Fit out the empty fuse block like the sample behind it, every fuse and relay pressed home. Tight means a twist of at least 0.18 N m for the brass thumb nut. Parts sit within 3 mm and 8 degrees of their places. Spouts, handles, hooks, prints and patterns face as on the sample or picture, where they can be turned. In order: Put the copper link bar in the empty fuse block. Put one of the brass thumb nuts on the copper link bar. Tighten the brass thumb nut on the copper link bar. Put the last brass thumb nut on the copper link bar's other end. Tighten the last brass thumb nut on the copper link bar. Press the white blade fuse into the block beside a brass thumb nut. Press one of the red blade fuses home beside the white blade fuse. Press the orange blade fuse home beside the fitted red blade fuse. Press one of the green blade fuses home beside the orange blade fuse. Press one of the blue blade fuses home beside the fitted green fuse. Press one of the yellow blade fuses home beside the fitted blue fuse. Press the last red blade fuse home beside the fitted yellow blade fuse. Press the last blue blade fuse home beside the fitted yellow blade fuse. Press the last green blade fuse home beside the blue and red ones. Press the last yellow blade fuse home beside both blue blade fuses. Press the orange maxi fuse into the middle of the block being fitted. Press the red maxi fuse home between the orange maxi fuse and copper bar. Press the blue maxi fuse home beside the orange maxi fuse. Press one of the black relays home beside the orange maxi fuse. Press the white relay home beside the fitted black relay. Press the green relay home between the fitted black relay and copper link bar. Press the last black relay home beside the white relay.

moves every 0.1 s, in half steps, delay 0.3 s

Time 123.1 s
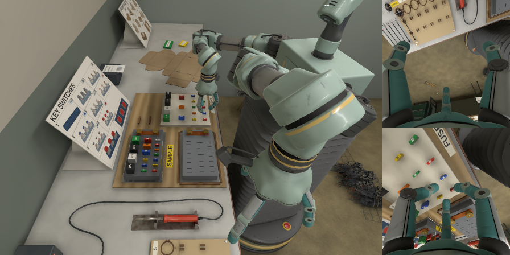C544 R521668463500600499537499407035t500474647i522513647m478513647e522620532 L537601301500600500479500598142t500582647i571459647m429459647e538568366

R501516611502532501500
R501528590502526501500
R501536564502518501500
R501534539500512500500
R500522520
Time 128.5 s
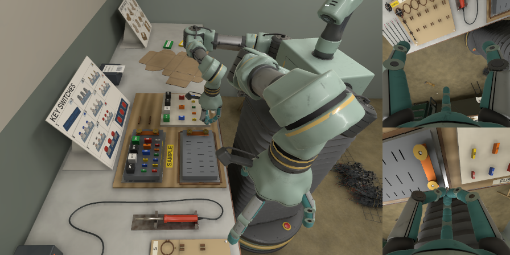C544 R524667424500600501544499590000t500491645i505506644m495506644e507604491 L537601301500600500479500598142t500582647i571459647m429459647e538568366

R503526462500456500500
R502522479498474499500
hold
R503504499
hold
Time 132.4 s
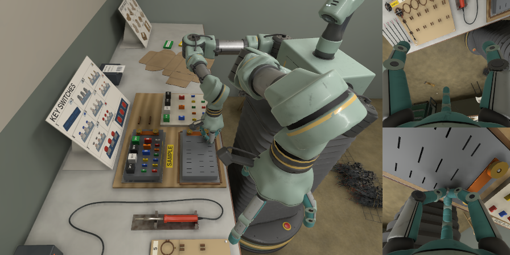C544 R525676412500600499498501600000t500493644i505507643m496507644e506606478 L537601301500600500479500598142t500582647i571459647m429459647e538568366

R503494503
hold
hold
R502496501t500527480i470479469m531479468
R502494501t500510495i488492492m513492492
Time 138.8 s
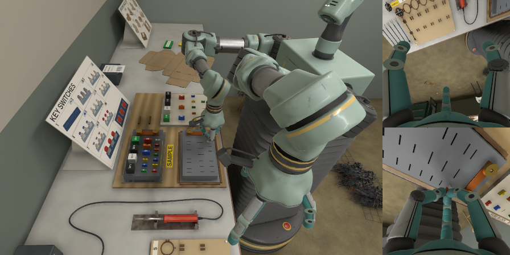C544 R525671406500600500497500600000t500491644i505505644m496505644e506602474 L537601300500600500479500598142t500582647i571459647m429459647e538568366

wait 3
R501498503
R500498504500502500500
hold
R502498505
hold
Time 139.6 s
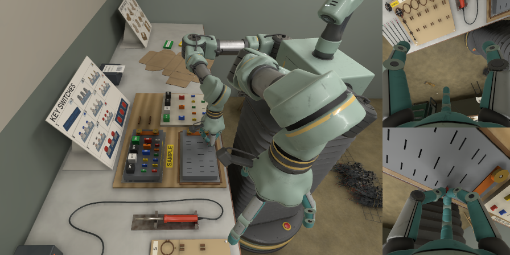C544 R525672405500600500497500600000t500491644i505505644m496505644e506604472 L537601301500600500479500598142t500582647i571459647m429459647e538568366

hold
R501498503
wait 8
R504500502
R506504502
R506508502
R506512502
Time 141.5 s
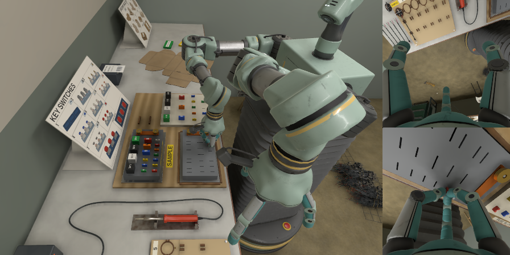C544 R525674406500600500498500600000t500491644i505506644m496506644e506606472 L537601301500600500479500598142t500582647i571459647m429459647e538568366

R501514503
hold
hold
R503502503
R503496503
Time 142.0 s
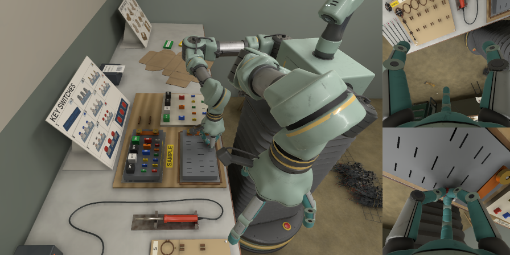C544 R525676406500600500498500600000t500492644i505506644m496506644e506606472 L537601301500600500479500598142t500582647i571459647m429459647e538568366

hold
hold
hold
Rt500526481i469480469m532479468
Rt500510495i488492492m513492492
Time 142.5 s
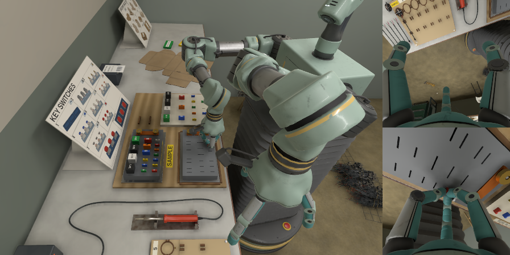C544 R525675406500600500498500600000t500491644i505506644m496506644e506606472 L537601300500600500479500598142t500582647i571459647m429459647e538568366

R501482503t500499500i500501500m499500500
R500468504t500498500i501501500m498501500
R498456514t500498499i502501499m498501499
R493456532t500497499i503502499m498502499
R485468561t500492501i509504501m491504501
R476482588500502500500t500492502i509504502m490504502
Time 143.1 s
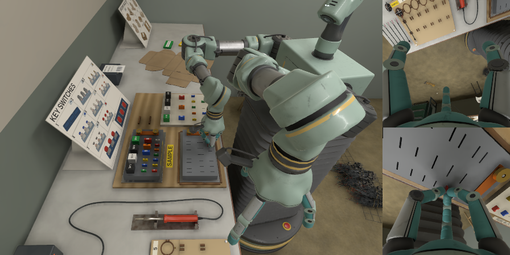C544 R525671406500600500498500600005t500489644i507507645m493507645e506603473 L537601300500600500479500598142t500582647i571459647m429459647e538568366

R467492614t500494502i508503502m491503502
R462496630500504500500t500496501i505501501
R460498640m497501501
R461500642500504500500m498500500
R465502635
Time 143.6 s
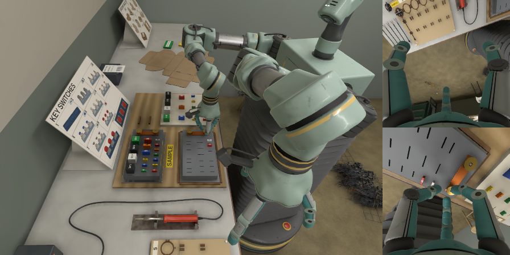C544 R519668428500600500500500600025t500479646i518511646m483511646e507600493 L537601301500600500479500598142t500582647i571459647m429459647e538568366

R467506625
R473518606502502501500
R478532584
R484538558
R490534539
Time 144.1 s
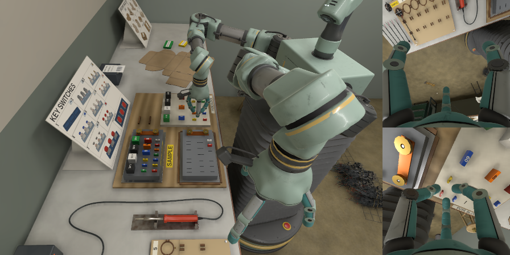C544 R511670455500600500501500600027t500478646i518511646m481511646e516599522 L537601301500600500479500598142t500582647i571459647m429459647e538568366

R496522520500502500500
hold
hold
hold
hold
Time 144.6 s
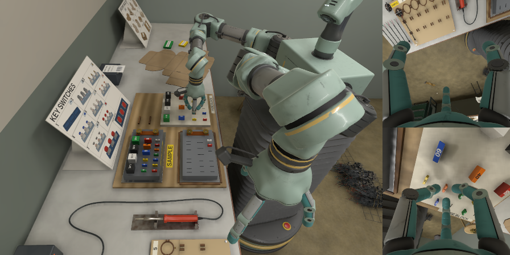C544 R509676461500600500502500600027t500478646i518511646m481511646e520603529 L537601301500600500479500598142t500582647i571459647m429459647e538568366

hold
hold
R503496497
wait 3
R503508499500498500500t500503500i497498500m503498500
R503516497t500504500i496498500m504498500
R503520499m504498500
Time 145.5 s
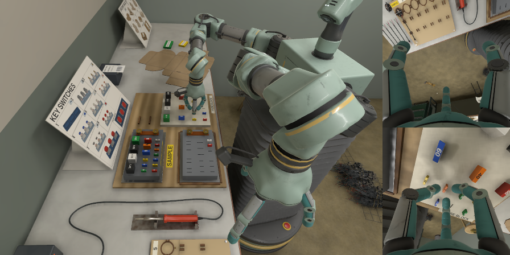C544 R509676461500600500502500600027t500478646i518511646m481511646e519603529 L537601301500600500479500598142t500582647i571459647m429459647e538568366

R503516499500498500500t500504500i496498500m504498500
Rt500504500i496498500m504498500
Rt500504500i496498500m504497500
Rt500504500i496498500m504497500
Rt500504500i496498500m504497500
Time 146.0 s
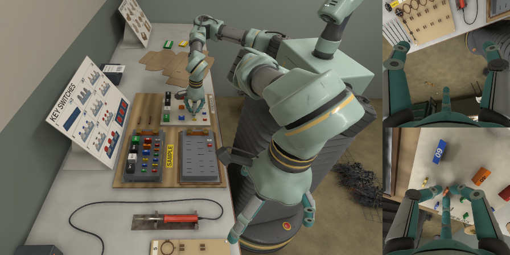C544 R509679461500600500501500600016t500484646i514508646m486508647e519605529 L537601301500600500479500598142t500582647i571459647m429459647e538568366

Rt500504500i496497500m505497500
Rt500501500i499499499m502499499
R500490500t500516490i480487485m521487484
R501478498t500530478i465479465m535479464
R504458491t500536469i461476453m539476452
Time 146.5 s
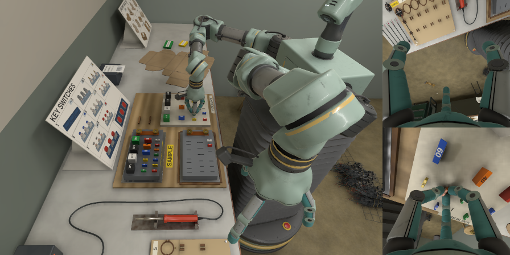C544 R509679461500600500501500600007t500487647i509506647m491506647e519605529 L537601301500600500479500598142t500582647i571459647m429459647e538568366

R510440476t500535471i463477455m537477454
R517436451m537476455
R524446419t500533473m537476455
R530464389500498500500
R536482363
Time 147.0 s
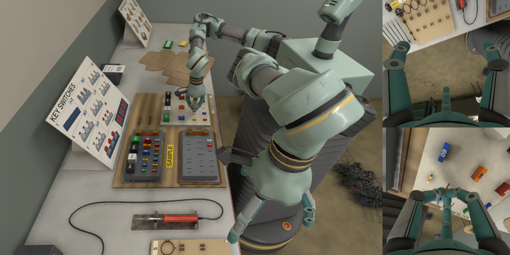C544 R510671457500600500501500600000t500491644i505505644m495505644e518600526 L537601301500600500479500598142t500582647i571459647m429459647e538568366

R542492350500498500500
R544496345500498500500
R543498347
R541498357500498500500
R538504375
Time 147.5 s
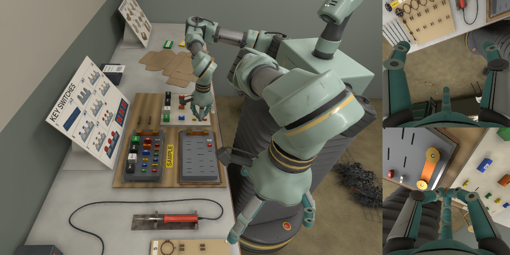C544 R517667429500600500499500600000t500491644i505505644m495505644e508599498 L537601301500600500479500598142t500582647i571459647m429459647e538568366

R531512396498498499500
R522522422
R516526448497498501500
R511522470
R505514487
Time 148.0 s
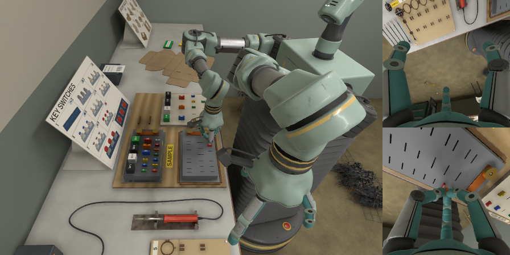C544 R524669403500600501498499600000t500491644i505505644m495505644e507601470 L537601300500600500479500598142t500582647i571459647m429459647e538568366

R502504496
hold
hold
hold
hold
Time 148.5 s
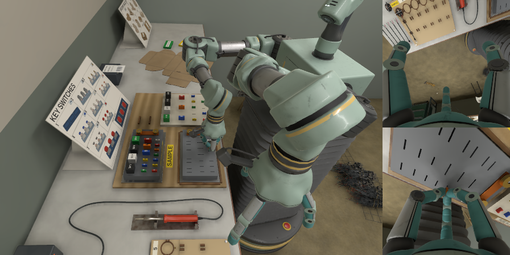C544 R525672399500600500498500600000t500491644i505505644m495505644e507603466 L537601301500600500479500598142t500582647i571459647m429459647e538568366

R502498505
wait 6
R501496503
hold
hold
R502500505
R502504505
R502508505
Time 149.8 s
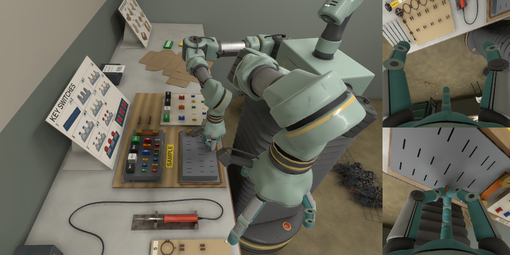C544 R525672399500600500498500600000t500491644i505505644m495505644e507603466 L537601301500600500479500598142t500582647i571459647m429459647e538568366

R503512503
R503518503
R503524503
R503520503
Ri464476456
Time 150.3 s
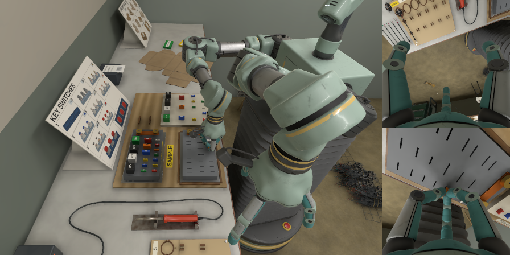C544 R525674400500600500498500600000t500491644i505505644m495505644e507605467 L537601301500600500479500598142t500582647i571459647m429459647e538568366

R501514503
hold
hold
hold
R501520503
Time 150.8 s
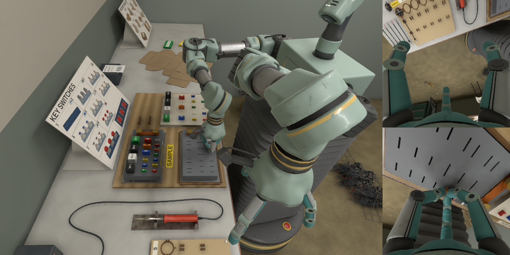C544 R525675400500600499498501600000t500491644i504505643m495505644e507605467 L537601301500600500479500598142t500582647i571459647m429459647e538568366

R500528504
hold
hold
R500508504e500514500
R500494504i464476457
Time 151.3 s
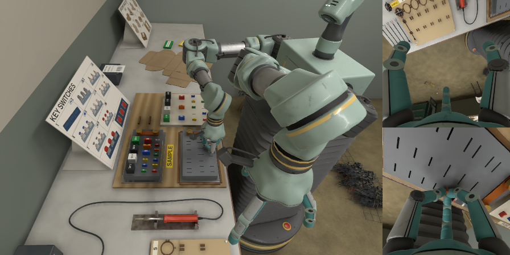C544 R525676399499600499498501600000t500492644i504506643m495506644e507606467 L537601301500600500479500598142t500582647i571459647m429459647e538568366

R503492503
hold
R503494503
hold
Rt500533473i464476456
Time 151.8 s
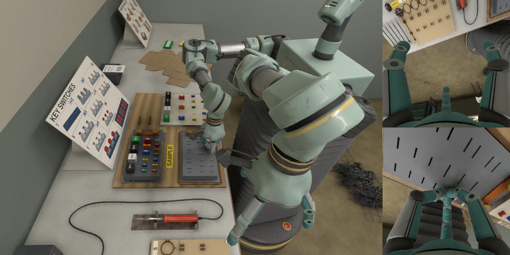C544 R525676400500600500498500600000t500491644i504506643m495506644e507607467 L537602300500600500479500598142t500582647i571459647m429459647e538568366

hold
Rt500518488i478485481m523485481
R501496503t500499500i499500500m501500500
R501488503t500499500i501501500m499501500
R501474503t500498500i502501500m498501500
R500460511t500498499i502501499m498501499
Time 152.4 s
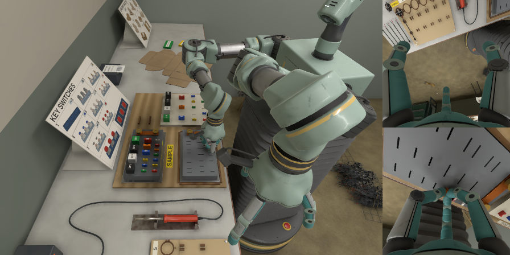C544 R525675400500600500498500600001t500490644i505506644m495506644e507606467 L537601300500600500479500598142t500582647i571459647m429459647e538568366

R496454524t500493500i507504500m492504500
R492464551t500493501i509504501m491504501
R484476580t500494502i509503502m491503502
R477490610t500496502i506502502
R472496634i504501501m496501501
